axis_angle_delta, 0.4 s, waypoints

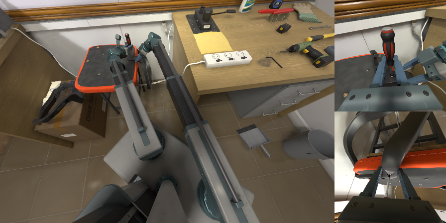R 507 692 592, -21 63 -75, -94 -35 -4, 47. L 492 727 687, 84 42 -34, 45 -89 1, 20. Camera 11 39 1211, 36 27 -89, 59 -81 0

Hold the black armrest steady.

right position: 0.2 0.0 0.0; rotation: 0.33 0.05 -0.94 1.1; gripper: 3.8
left position: -0.1 0.1 -0.1; rotation: 0.01 0.01 -1.00 29.9; gripper: 0.0
